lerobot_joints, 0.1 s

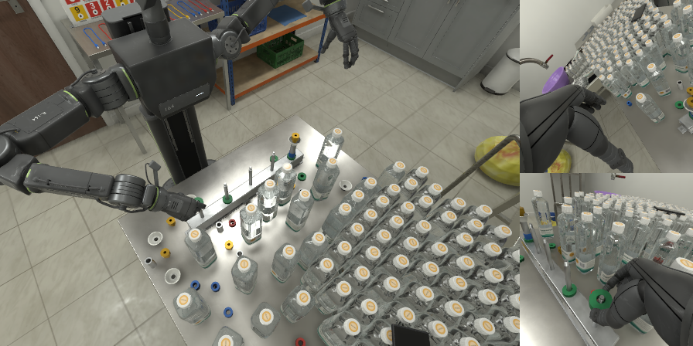R joints 105 72 -116 120 104 -33 23, 450 -170 149, -22 45 -86, 90 43 0, 18, tips 14 18 104, 13 59 105, 5 37 54, -8 36 48, -18 35 44. L joints 22 115 5 112 109 -71 23, 412 392 384, 0 0 -100, -100 0 0, 81, tips 13 10 103, 18 -89 104, 3 -90 105, -11 -90 102, -24 -88 86. Torso joints 691. Base. Camera 832 -266 823, -43 38 -82, 63 77 3
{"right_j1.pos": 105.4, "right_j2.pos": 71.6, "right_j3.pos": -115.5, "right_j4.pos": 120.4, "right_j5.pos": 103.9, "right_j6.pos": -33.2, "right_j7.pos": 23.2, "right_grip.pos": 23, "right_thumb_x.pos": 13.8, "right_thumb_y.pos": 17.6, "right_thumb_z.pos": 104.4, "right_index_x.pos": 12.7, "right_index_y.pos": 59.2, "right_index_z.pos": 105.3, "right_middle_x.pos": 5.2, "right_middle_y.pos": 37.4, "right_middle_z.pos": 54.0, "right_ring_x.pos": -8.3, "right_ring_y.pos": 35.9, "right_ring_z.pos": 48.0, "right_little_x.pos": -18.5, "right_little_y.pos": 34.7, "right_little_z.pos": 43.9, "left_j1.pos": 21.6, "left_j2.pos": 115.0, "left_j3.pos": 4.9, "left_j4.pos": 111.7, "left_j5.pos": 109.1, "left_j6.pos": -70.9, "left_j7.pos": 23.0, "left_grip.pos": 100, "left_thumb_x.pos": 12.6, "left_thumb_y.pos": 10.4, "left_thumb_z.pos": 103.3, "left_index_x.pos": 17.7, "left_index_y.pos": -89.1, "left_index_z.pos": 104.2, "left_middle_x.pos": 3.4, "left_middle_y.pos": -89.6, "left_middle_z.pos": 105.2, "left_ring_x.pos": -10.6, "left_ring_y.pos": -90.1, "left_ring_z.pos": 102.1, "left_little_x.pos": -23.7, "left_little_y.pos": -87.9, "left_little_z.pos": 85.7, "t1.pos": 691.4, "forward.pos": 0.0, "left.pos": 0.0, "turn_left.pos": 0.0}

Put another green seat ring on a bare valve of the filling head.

{"right_j1.pos": 102.0, "right_j2.pos": 70.5, "right_j3.pos": -117.8, "right_j4.pos": 119.2, "right_j5.pos": 101.9, "right_j6.pos": -28.9, "right_j7.pos": 21.9, "right_grip.pos": 3, "right_thumb_x.pos": 14.2, "right_thumb_y.pos": 24.4, "right_thumb_z.pos": 103.2, "right_index_x.pos": 12.7, "right_index_y.pos": 51.8, "right_index_z.pos": 103.3, "right_middle_x.pos": 5.2, "right_middle_y.pos": 37.4, "right_middle_z.pos": 54.1, "right_ring_x.pos": -8.4, "right_ring_y.pos": 36.3, "right_ring_z.pos": 47.4, "right_little_x.pos": -18.3, "right_little_y.pos": 34.7, "right_little_z.pos": 44.0, "left_j1.pos": 21.5, "left_j2.pos": 115.1, "left_j3.pos": 5.1, "left_j4.pos": 111.5, "left_j5.pos": 109.3, "left_j6.pos": -71.0, "left_j7.pos": 22.9, "left_grip.pos": 100, "left_thumb_x.pos": 12.6, "left_thumb_y.pos": 10.4, "left_thumb_z.pos": 103.3, "left_index_x.pos": 17.7, "left_index_y.pos": -89.1, "left_index_z.pos": 104.2, "left_middle_x.pos": 3.4, "left_middle_y.pos": -89.6, "left_middle_z.pos": 105.2, "left_ring_x.pos": -10.6, "left_ring_y.pos": -90.1, "left_ring_z.pos": 102.1, "left_little_x.pos": -23.7, "left_little_y.pos": -87.9, "left_little_z.pos": 85.7, "t1.pos": 690.4, "forward.pos": 0.0, "left.pos": 0.0, "turn_left.pos": 0.0}
